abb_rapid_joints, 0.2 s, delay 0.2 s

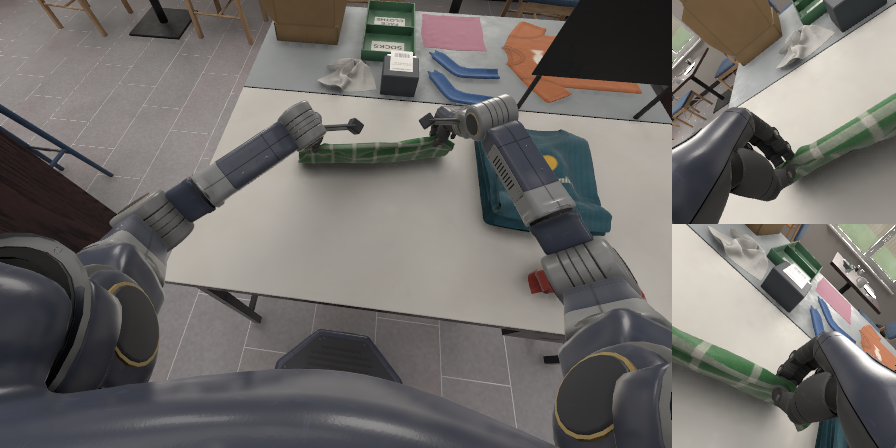R joints 31 54 -62 67 33 -55 19, 673 -177 906, 10 2 -99, 98 14 10, 0, tips 15 42 123, 21 56 125, 4 55 124, -13 52 122, -28 53 109. L joints 30 51 -74 83 13 -74 59, 609 136 905, 10 2 -99, -97 -21 -10, 0, tips 14 -40 123, 21 -55 125, 4 -57 124, -13 -52 122, -27 -54 109. Torso joints 619. Base. Head 8 62. Camera 98 9 1461, 46 7 -88, 14 -99 0
T_ROB_R: MoveAbsJ [30.5,53.7,-61.8,66.7,32.7,-55.2,19.1], vmax, fine, tool0;
T_ROB_R: g_MoveTo 0.0;
T_ROB_R: Set_thumb [15.5,41.8,122.6];
T_ROB_R: Set_index [21.2,55.7,124.9];
T_ROB_R: Set_middle [3.8,54.8,124.1];
T_ROB_R: Set_ring [-12.7,51.7,121.7];
T_ROB_R: Set_little [-27.7,53.2,109.2];
T_ROB_L: MoveAbsJ [29.8,51.2,-73.8,82.8,12.9,-73.9,59.3], vmax, fine, tool0;
T_ROB_L: g_MoveTo 0.4;
T_ROB_L: Set_thumb [13.9,-40.4,123.1];
T_ROB_L: Set_index [21.3,-55.2,125.3];
T_ROB_L: Set_middle [3.5,-56.6,124.5];
T_ROB_L: Set_ring [-12.7,-51.9,122.2];
T_ROB_L: Set_little [-27.2,-53.6,109.3];
Set_torso [618.8];
Set_base [0.0,0.0,0.0];
Set_head [8.1,61.9];

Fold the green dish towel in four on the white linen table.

T_ROB_R: MoveAbsJ [26.9,60.4,-58.1,61.0,39.1,-51.2,12.1], vmax, fine, tool0;
T_ROB_R: Set_thumb [17.3,56.1,116.6];
T_ROB_R: Set_index [20.5,46.4,121.5];
T_ROB_R: Set_middle [4.2,52.5,122.9];
T_ROB_R: Set_ring [-12.7,52.4,121.7];
T_ROB_R: Set_little [-27.6,53.1,109.2];
T_ROB_L: MoveAbsJ [26.7,57.4,-70.5,81.4,12.7,-75.2,59.8], vmax, fine, tool0;
T_ROB_L: g_MoveTo 0.0;
T_ROB_L: Set_thumb [16.8,-57.2,116.3];
T_ROB_L: Set_index [20.1,-44.0,121.3];
T_ROB_L: Set_middle [4.1,-51.2,123.1];
T_ROB_L: Set_ring [-12.7,-50.2,121.2];
T_ROB_L: Set_little [-27.3,-52.3,109.3];
Set_base [0.0,-0.2,0.0];
